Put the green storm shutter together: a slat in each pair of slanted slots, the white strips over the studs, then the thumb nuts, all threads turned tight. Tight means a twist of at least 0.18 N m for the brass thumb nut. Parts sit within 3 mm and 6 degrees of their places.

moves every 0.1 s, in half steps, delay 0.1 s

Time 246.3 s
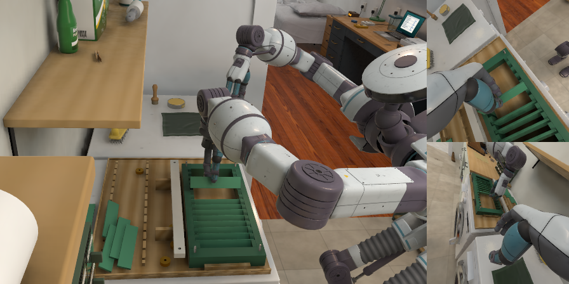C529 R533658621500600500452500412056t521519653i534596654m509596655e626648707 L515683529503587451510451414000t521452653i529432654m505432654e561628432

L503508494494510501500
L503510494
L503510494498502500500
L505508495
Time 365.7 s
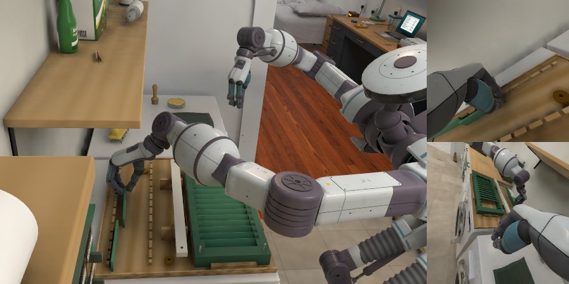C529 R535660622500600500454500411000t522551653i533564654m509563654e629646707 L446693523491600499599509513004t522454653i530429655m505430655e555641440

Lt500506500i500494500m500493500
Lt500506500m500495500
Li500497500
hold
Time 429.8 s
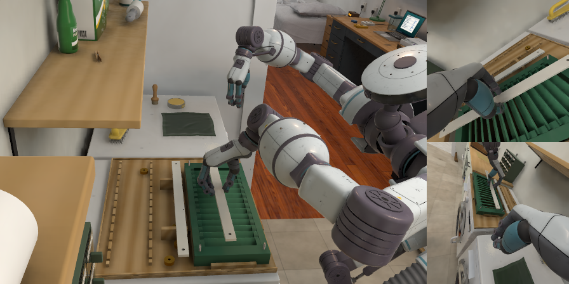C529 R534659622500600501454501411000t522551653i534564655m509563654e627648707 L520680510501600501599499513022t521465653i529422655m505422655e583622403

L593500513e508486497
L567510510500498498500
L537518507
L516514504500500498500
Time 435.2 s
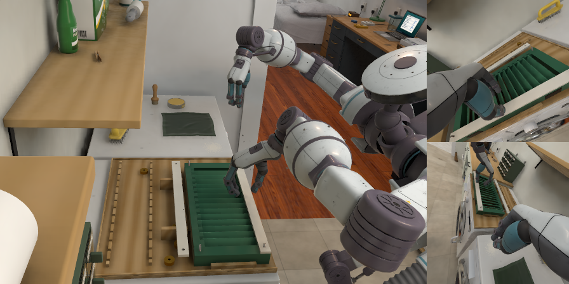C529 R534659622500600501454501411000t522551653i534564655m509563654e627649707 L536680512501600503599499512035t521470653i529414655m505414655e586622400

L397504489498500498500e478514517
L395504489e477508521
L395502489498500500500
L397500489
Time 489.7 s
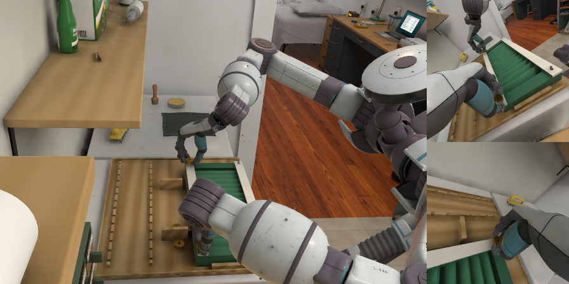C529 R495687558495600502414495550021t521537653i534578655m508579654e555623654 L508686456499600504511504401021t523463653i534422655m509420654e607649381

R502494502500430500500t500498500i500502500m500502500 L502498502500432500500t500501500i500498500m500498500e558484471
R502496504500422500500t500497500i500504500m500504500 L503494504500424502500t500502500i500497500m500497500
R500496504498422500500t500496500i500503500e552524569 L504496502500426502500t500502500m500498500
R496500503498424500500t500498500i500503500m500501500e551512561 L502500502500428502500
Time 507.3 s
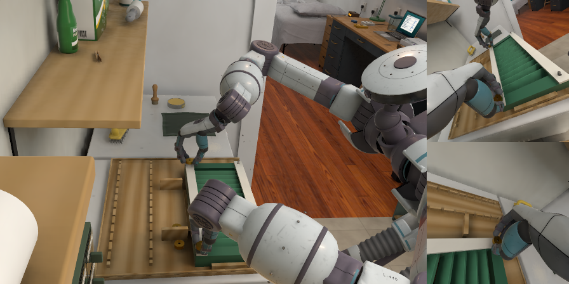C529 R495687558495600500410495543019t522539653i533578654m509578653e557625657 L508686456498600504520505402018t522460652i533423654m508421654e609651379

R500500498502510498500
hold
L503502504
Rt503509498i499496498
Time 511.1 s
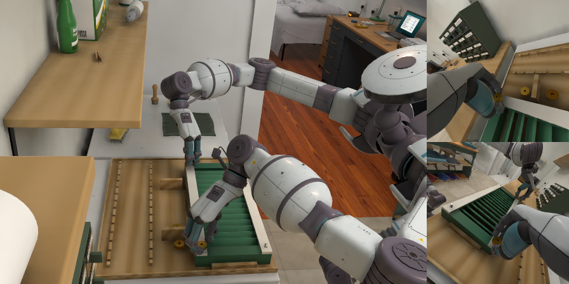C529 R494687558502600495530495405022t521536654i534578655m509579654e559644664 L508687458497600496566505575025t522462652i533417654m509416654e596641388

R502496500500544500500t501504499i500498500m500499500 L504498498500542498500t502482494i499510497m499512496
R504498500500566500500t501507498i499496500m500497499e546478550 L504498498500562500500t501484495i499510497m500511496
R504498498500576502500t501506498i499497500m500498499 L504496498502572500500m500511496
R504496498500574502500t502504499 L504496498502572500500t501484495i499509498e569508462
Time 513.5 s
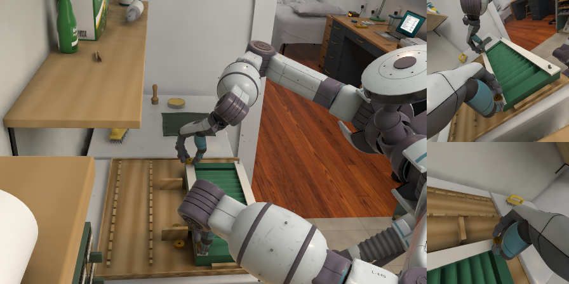C529 R495687558495600502416495554019t521538653i534577655m509579655e554625653 L508686456499600505507505400018t522459652i533421654m508420654e606652381

R500500502
Rm500495498
Lt500485496i500506499m501508498
L500500500500500500500
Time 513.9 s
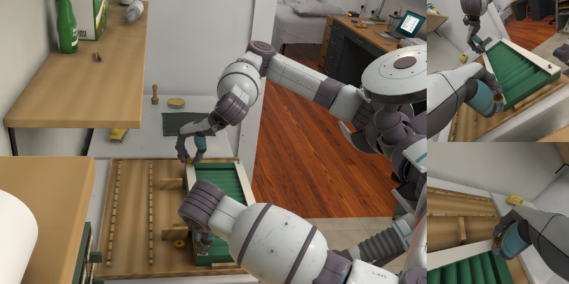C529 R494687558495600502416495554019t521538653i534577655m509578654e554625653 L508686456499600505507505400018t522459652i533421654m508420654e606652381

hold
R500500500
hold
hold
Rt500502500i500499500m500498500 L504502502496498498500t499493498i499503499m500504498
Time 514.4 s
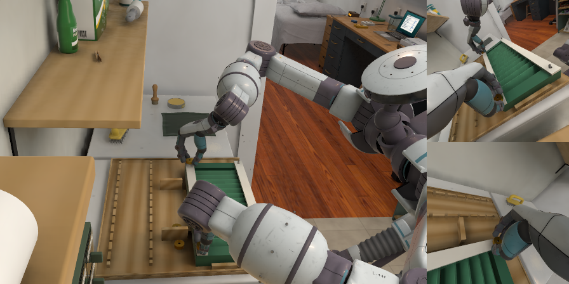C529 R494687558495600502416495554019t521538653i534576655m509578654e554625653 L508686456498600506507506400018t523459652i534421654m509420655e606652381

R502502500500496500500t500501500i500500501m500499500 L505502505496496498500t500499500i500499500m500501500
R502500500500484500500t500499500i500501500m500501500 L505500505498484498500t500501500m500499500
R502498500500466500500 L504500502498468498500
R502496502500444500500t500499500i500501499m500501500e538508555 L504500502498446498500t501499499i500498500m500498500
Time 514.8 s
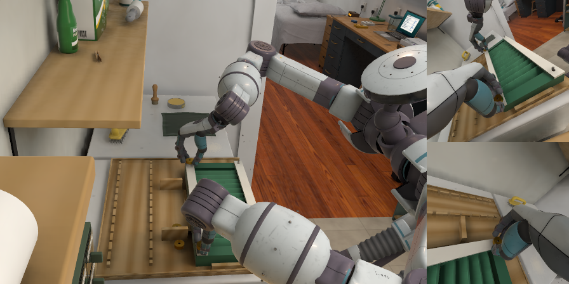C529 R494687558495600502412495547021t521537653i534577655m509579655e555626655 L508686456499600504516505401022t522462653i534420654m509419655e607652380

R502496502500426500500t500498500i500502500m500501500 L505498505498428500500t501499499i500498500e558482471
R502496504500420500500t500496500i500504500m500503500 L505498505498422500500t501500499i500497500m500497500
R500498504498420500500i500503500e554526569 L504498502500422502500t501501500i500499500
R496500503496422500500t500499500i500502500e550512554 L500502502500424502500
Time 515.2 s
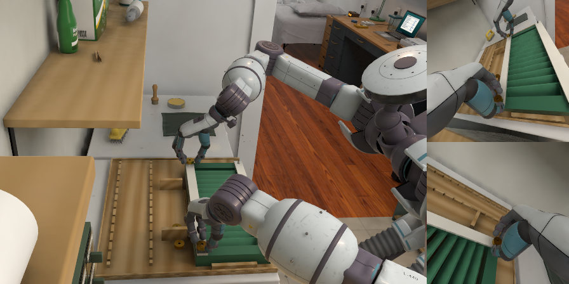C529 R495686558495600501400495494027t521534653i534580655m509582655e564629667 L508685457498600502563503422025t522463652i534418654m509417655e617649375

R494498501496426500500i500502500 L500502500500426502500
R496498502496428500500i500502500e532514534 L502502500500428502500t499502500
R498500502496428500500 L500500500500430502500t499503501i500499501m500501500
R498498502498432500500t500499500 L500500500498434502500
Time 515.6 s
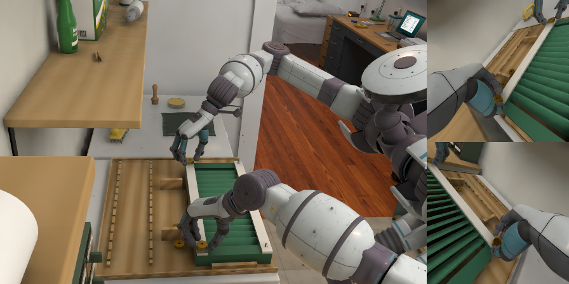C529 R494686558496600498419496442029t521533653i534583655m509583655e572631676 L508686457496600502594504466027t522464652i534418654m509416655e622646373

R498500500498434500500 L500500502498434500500
R498502500498434500500 L500502502498434500500
R498502502498434498500e480526485 L500502500498434502500
R498502502498432498500 L500502502498432502500m500501499
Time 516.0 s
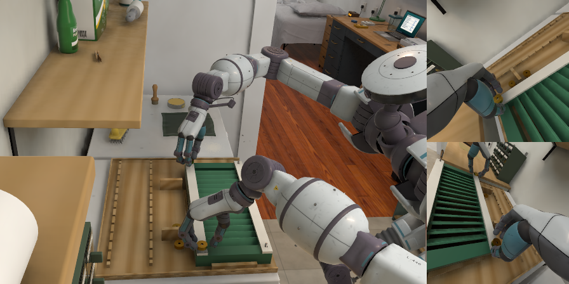C529 R494686558498600496457495410030t521532653i534583655m509583655e572636677 L508686458496600500599504513029t522467653i534417655m509416655e617645376

R498502500498428498500e462524465 L500502502496428500500e429486540
R498502500500422498500 L498502502496424500500
R498504502500428498500 L498502502496428500500m499502499e426486547
R500506500500444498500 L498504502496444500500
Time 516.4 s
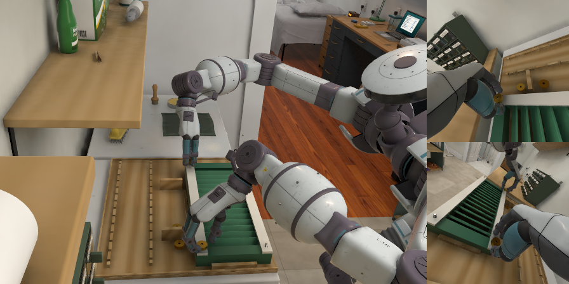C529 R494686558500600495510495401030t521532653i534583655m509583655e564641670 L508686458497600498579503561030t522467653i534417655m509416655e603643383

R500502500500466498500 L500502502496466502500
R502502500502486498500 L502500500498484502500
L502498498498494500500
hold
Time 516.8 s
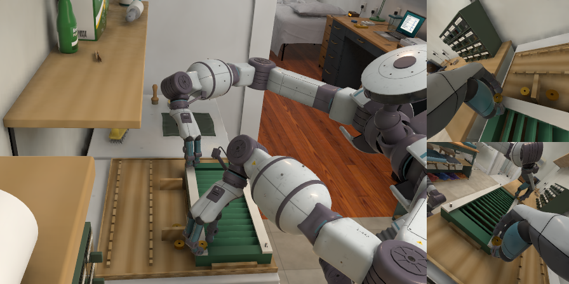C529 R494687559502600495531495405030t521532653i534583655m509583655e559644664 L508687458497600497564504577030t522467653i534417655m508416654e595642388

hold
R498500500t500504500i500496500m500496500 Lt500496500i500502500m501500500
Rt500505500i500495500m500494500 L498500500500502500500t500497499i499503499m501501500
Rt500505500i500495500 Lt500490498i499507499m500504499
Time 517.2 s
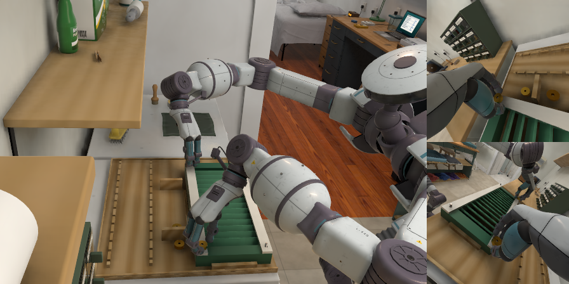C529 R494687558502600496531495405027t521534653i534581655m509581655e559644664 L508686458498600496564504577028t522465653i534417655m509416654e595642388

R500500500500504500500t500501500i500499500m500499500 L500500500500504500500t501483495i499510497m499508497
R500500500500518500500t501506498i499498499m500499498e510492513 L502500500500516500500t502479493i499512497m499511496
R502498498500534500500t501509498i499497499m500498498 L502498500500532500500t501485495i499509497m500508497e533498476
R504498498500554500500t501509498 L502496498500554500500t501485495i498509497m500510497
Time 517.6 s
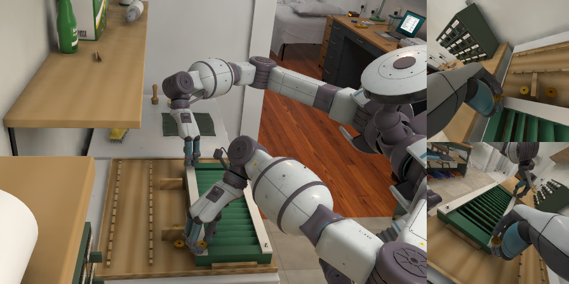C529 R494687559502600496522495402021t521536653i534579654m509578654e560643665 L508687458498600496571504570017t522458652i534422654m508418654e596643387

R504496498498572500500t502512497i499495498m500497499 L502496496502570500500
R504496497498576500500m500497499e547472546 L502496496502572500500i499508498e572510458
R504496497498572502500t503513497i499494498m500496499 L502498496502570500500t501486496i499507498m500509497
R502496496500570502500 L500498496502568500500m500508497
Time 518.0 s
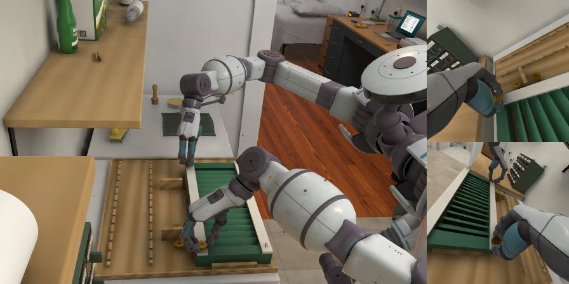C529 R494687559500600496471496404019t519537653i533577654m509575653e568639674 L508686458497600497596504528017t522459652i534423654m508419654e609644379

R502496496500568502500t504513497i500495499m500498500 L500498496504564500500t501487496i499506498e551508476
R502496496500566502500t504512497 L498498496504564500500t501488497i499505499m500507498
R502496496498566502500t504511497i500496499 L498498496502564500500m500506498
R503496494500566502500t504509498 L498498498502562500500t500489497i499504499
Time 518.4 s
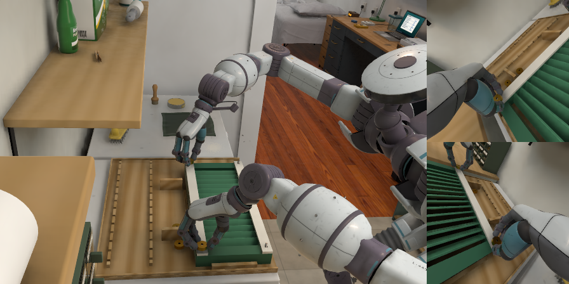C529 R494687559498600496428496431019t519537653i534577654m509575653e573633678 L508686457496600499598503479018t522460652i533423654m508420654e620646374

R503498494500568502500t504508498i499497499m500499499 L500500498502564500500t500490497i499503499m500505498
R503498494500572500500 L500500498502570498500t500491497m500504498e498506500
R503498494502574500500t505507499 L498500500502572498500i500502499
R503498494502576500500t505508498e454470444 L498500500502574498500m500503499
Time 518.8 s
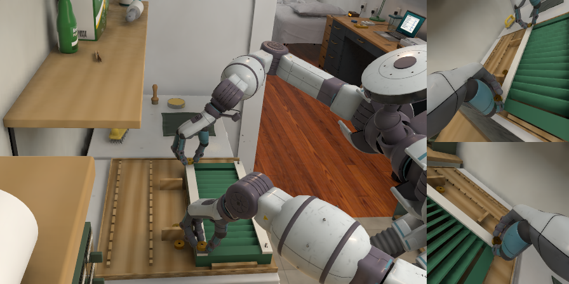C529 R494687559497600497403496476019t519537653i533578654m509576653e570630675 L508686457496600501575503434019t522460652i533423654m508420654e621648373

R503498494502580500500t505509498i500496499m500497499 L498500498502576498500t500489497m500503499
R500500496504582500500 L498500498500578496500t500487496i499503499m500504499
R498500496504574500500t502509498i499495499m500494498e447476423 L498502500500572496500i499504499m500505498
R498500496504556500500i499495499 L500502502500556496500t499487496i499505499m500506498e450506526
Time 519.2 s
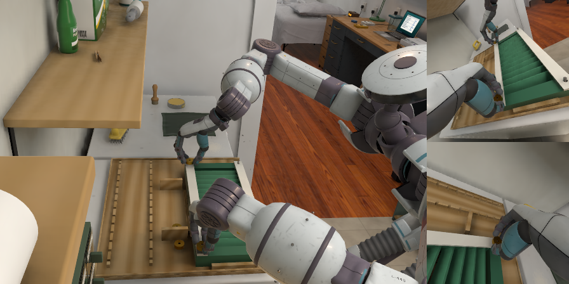C529 R495687558496600500406496534019t522538653i534578654m509577654e560626662 L508686456498600503529504404018t523460652i533423654m508420654e613651377

R500500496504536500500 L500502502500534498500
Ri500496499 L500502502498516498500t499486496
R500500498502504498500
Rt502507498i499497499 Lt499487496
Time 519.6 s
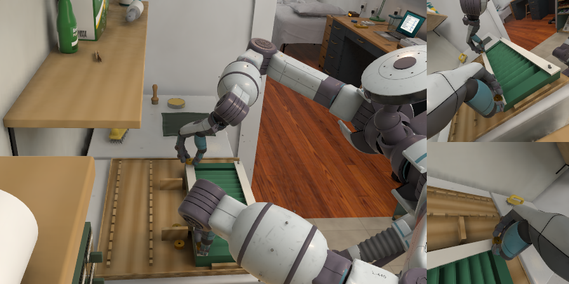C529 R495687558495600502416495554019t522538653i534577654m509577654e554623653 L508686456499600504507504400018t523460652i533423654m509420654e606652381

Ri499497499
Rt501504499i500498499m500497499 Lt499493498i500502499m500503499
R500500498500498500500t500501500i500499500m500499500 Lt500499500i500501500m500501500
R500500498500490500500t500499500i501500500m500501500 L502500502500492498500t500501500i500499500m500499500
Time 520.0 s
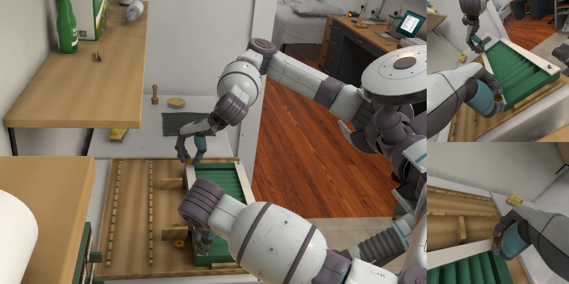C529 R494687558496600502416495554019t522538653i534578654m509577654e554623652 L508686456499600504507504400019t522461652i533423654m509420654e605652381

R500498500500476500500i500501500 L502500502500478498500
R500496500500458500500t500499500i500501500m500501500 L502498502500458500500t500500499i500498500m500498500
R500496502498436500500t500499500i500502500m500501500e543512564 L502496504500438500500i500498500e550486474
R502498502498422500500t500497500i500503500m500503500 L503496504500426502500t500501500i500497500m500498500
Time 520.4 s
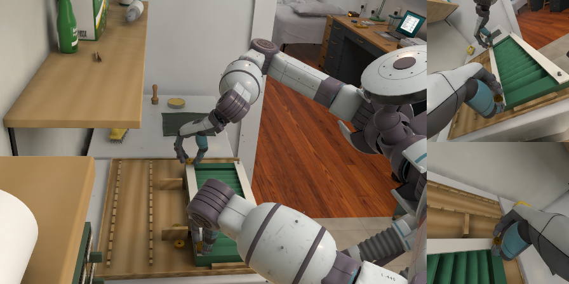C529 R494687558496600502405495532023t522536653i534579654m509579654e557624657 L508686456499600503530504405022t522463652i534421654m509418654e609652379

R502496504498420500500m500503499 L503496504500422502500m500499500
R498500504498422500500m500502500e553518563 L502498504500424502500i500499500m500501500e545480481
R494500501498424502500t500501500i500501500e546506550 L500500502500426502500t500502500i500499500m500501500
R496498502496428502500t500501500i500501500m500501500 L500500500500430502500i500498500
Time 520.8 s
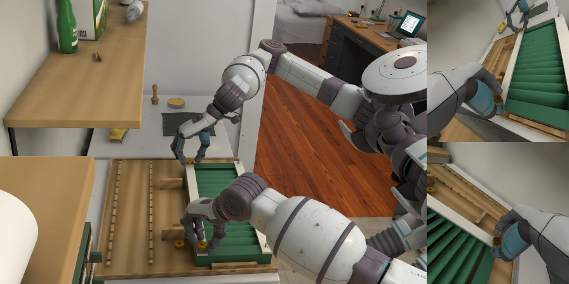C529 R494686558496600500404496474028t522533653i534581654m509582654e568628671 L508686457497600502577503436025t522464653i534419654m509418654e620648374

R498498502496430500500t500500501i500501500m500501500 L500500502500432502500t499503501m500499501
R498500502498432498500t500499500e516518520 L500500502500434502500
R496502502498434498500 L498500502500436502500e479500509
R498502500498434500500 L500500502498436500500
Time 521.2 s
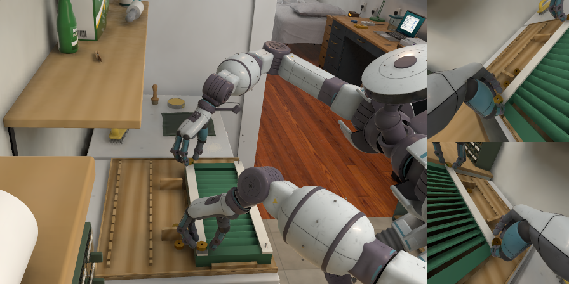C529 R494686558497600497430496429029t522533653i534582654m509583654e573631677 L508685457496600501598504481029t522467653i534417654m509417655e621645374

R498502500498432500500e483544492 L500502502498434500500i500500501
R498502502498432498500 L500500504498432502500e447492526
R498504502498430498500 L500502504498430500500
R498500500498424498500i500501500 L498498504498426500500e429482540
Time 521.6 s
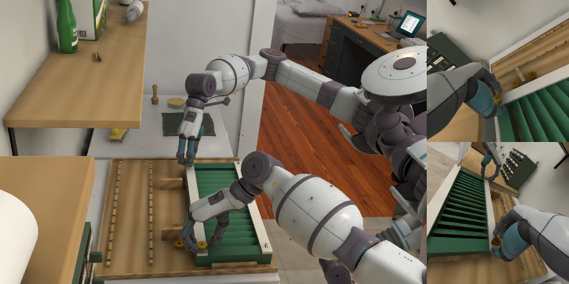C529 R494686558498600495473495404029t522533653i534582654m509583654e570638676 L508686458496600499595504530030t521467654i534417655m509417655e613645377

R500506500500420498500 L500504504496424500500
R498504500500434498500 L498504504496436500500m501500500
R498506500500452496500e465508459 L498506502496454500500m501501499e449494536
R502504500502474498500 L502502500498474498500
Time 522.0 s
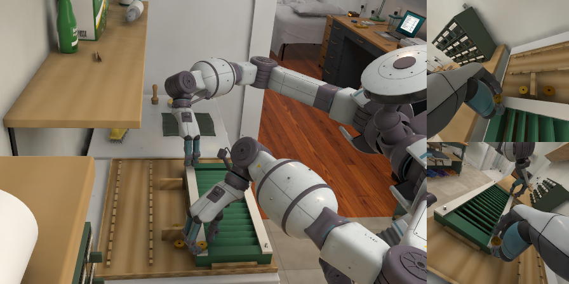C529 R493687558501600494524494403030t522533653i534583654m509583654e561644667 L508686458497600497570504571030t521467654i534417655m509416655e599643386

L502498500498490498500
Lm500502499
R500500500500500498500
hold
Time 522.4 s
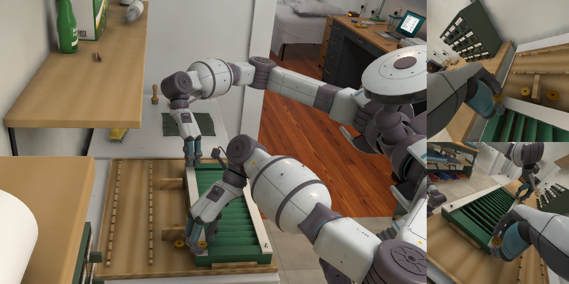C529 R494687558502600495531495405030t522533653i534583654m509583654e559643664 L508686458498600496564504577030t521467654i534417655m510416654e595642388

Rt500501500i499499500 Lt500498500i500503500m500501500
Rt500504500i499496500m500496500 Lt500494500i500505500
L502500502t500494499i500504499m499502500
R500502500500502500500t500504500i500496500m500496500 L500502502500502500500t501487497i499507498m499506498
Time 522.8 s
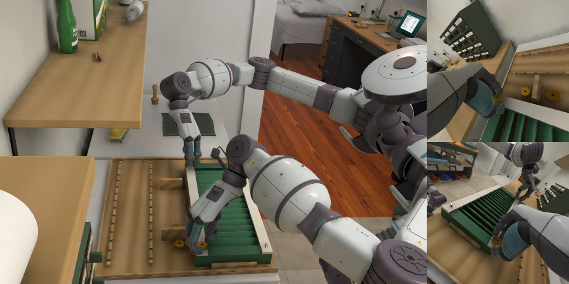C529 R494687558503600495531495405026t522535653i533581654m509581654e558644664 L508686458498600496564504577026t521464654i534419655m510416655e595642388

R500502500500504500500t500501500i500501500m500501500 L500502500500504500500t502482493i498510496m499510496
R502500500500516500500t500507498i500498499m500498499 L502500500500516500500t502485495
R502498500500532500500t501515496i499494498m500495498 L504498500500530500500t501488496m500509497
R504496498500552500500t502516495i499493498m499493497 L504498498502550500500t501485496i499509498m500510498
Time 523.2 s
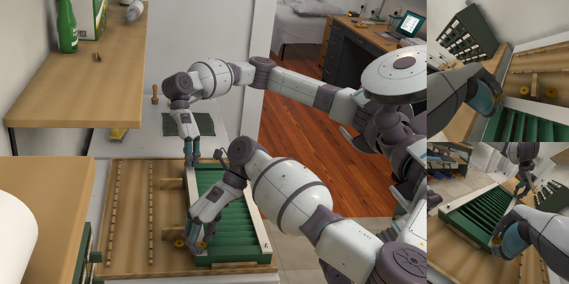C529 R494688558502600495523495403022t521537653i533579654m509579654e559644665 L508687458498600496571505571017t522458651i533422654m508418654e596643387

R504496498500570500500t503517495i499493498e547476548 L504498498502568500500t501484495i499510498m500511497e570504456
R504496497500576502500i499493498 L504496497502574500500
R505494495500574502500t504517495i499491498m500496499 L502498496502572500500t501486496i499508498m500510497
R502496496498570502500e531468528 L500498496502568500500t501488496i499506498m500508497
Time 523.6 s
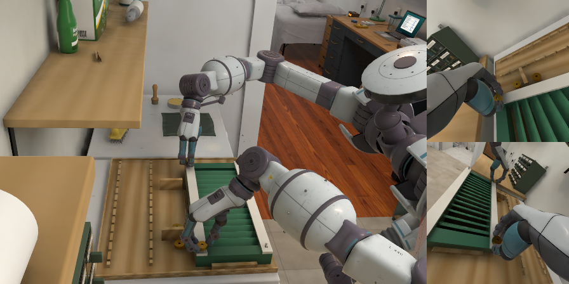C529 R494688559500600496472496404018t520538652i533578654m508576652e568639674 L508687458497600497596504529017t522458652i534423654m508418654e609644379

R502496496498568502500i499492498 L498498496502564500500t500490497i499505498m500507497
R502494496500566502500t504516496i499493498m500497499 L498498498504562500500t500491497i499503499m500505498e543502481
R500496496500566502500t504514496e504482500 L498498498504564500500t500492497i499502499
R500496496500566502500i499494498m500498499 L500498498502564500500t500492498m500504499
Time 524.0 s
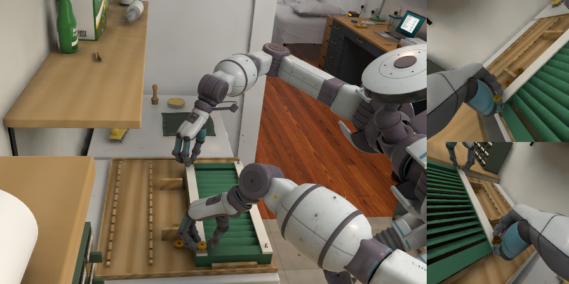C529 R494687559498600497429496429018t520538652i534578654m508575653e573633678 L508686457496600500598504481018t522460652i533424654m508419654e619646374

R502498496500568502500t504512497m500499500 L500502498502564500500t500491498
R502496496502572502500i499495499 L500500498502568500500t500489497m500505498
R503496494502576500500t505510498e463476459 L500500498500572500500
R501498494502578500500 L498502498500574498500t500488497i500503500m500506498
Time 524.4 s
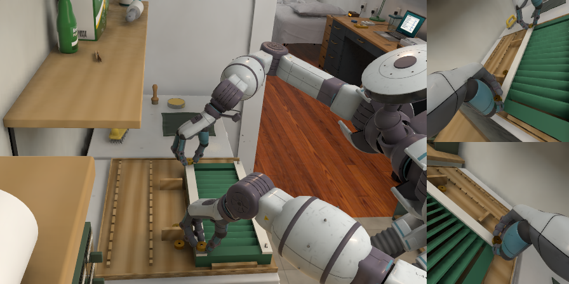C529 R494688559496600498403496474018t520539652i534579654m508576653e570631675 L508686457496600502576504436017t522460652i533424653m508419654e622648373

R501498494502578500500t504508498i499494498e448472433 L498502498500576498500i500502500
R501498494502580500500t504508498m500498499 L498502498500578498500t499489497e445512525
R499498494504574500500t504507498i499495498m500499499 L498502500500572498500t498490497m501504499
R498498496504558500500e458482434 L498502500500556496500t498491498i500501500
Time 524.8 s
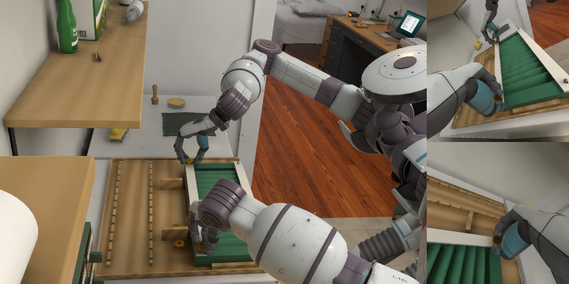C529 R495688558496600500405496532019t520539653i534579654m508577653e560626662 L508686456497600504530504405017t523460653i533425654m508420654e613651377

R498498496504538500500t504508498 L498504500498538496500t498492498i501500500m500503499
R498498498502520500500t504511497i499494498m500497499 L500504502498518498500t497493498i500499500m500503499
Rt504513497i499493498m500496499 Lt497494498
Lt497494498m500502499
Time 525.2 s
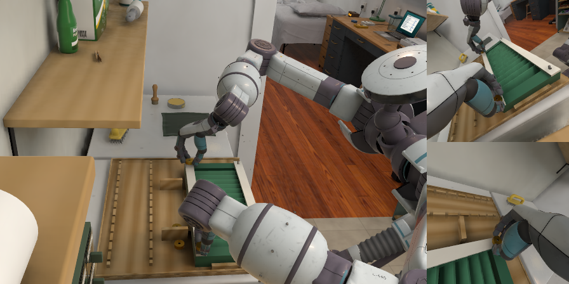C529 R495688558496600502416495554019t520538652i533579654m508577653e554624653 L508686456499600505508505400018t523461653i534424654m509420654e606653381

Rt504514497i499492498m500495499 Li500501499
L500500500500500500500
Lt498493498i500501500
Lt498492498m500501500
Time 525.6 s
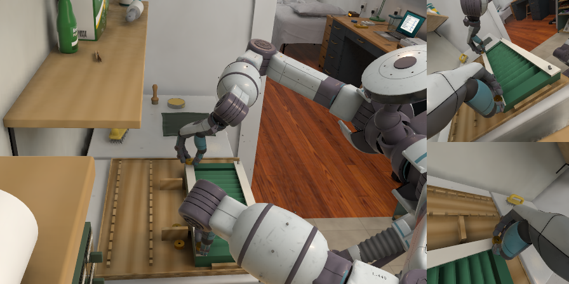C529 R495688558496600502416495554018t520539653i534579654m508576654e554624653 L508686456498600505508505400019t522461653i533425653m509420654e606653381

hold
Rt503509498i499494499m500497499 Lt498495499
Rt501503500i500498500m500499500 L500504502498498498500t500499500m500501500
R498500498500496500500t500499500i500501500m500501500 L500506502496494498500t500501500i500499500m500500499
R498498500500486500500 L500504502496484498500m500499500
R500498500500472500500t500499500i500501500m500501500 L502500502498468500500t500501500i500498500m500498500
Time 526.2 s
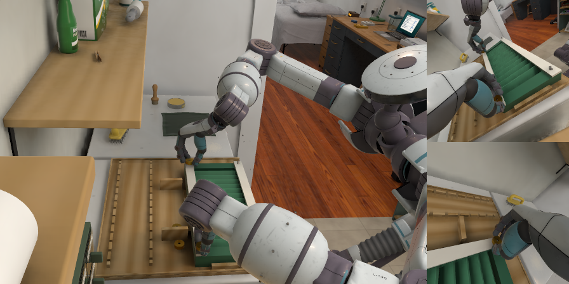C529 R495687558496600502415495553020t520537653i534579655m508577654e554624653 L508686456499600505510505401020t523463653i533425654m509420654e606653381

R500498500500456500500i500501500m500501500 L502498502500448500500i500498500m500498500
R502498500500444500500t500498500i500503500m500504500e538510555 L503498504500432500500t500502500i500497500m500498500e558484471
R502498502498440500500 L503498504500426502500m500499500
R502498502498440500500i500501500 L502498502500424502500t500501499m500501500
